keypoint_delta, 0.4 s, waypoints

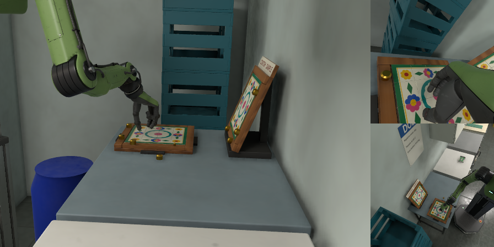R -133 385 1306, -2 100 1, 73 1 69, 33, tips 15 23 124, 24 70 125, 7 71 126, -10 41 66. Base. Camera 1283, 1 27 96, 100 -3 0

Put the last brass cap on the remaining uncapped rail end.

R501500498502501504496501498t500501500i500499500m500500500r500500499 B500500392
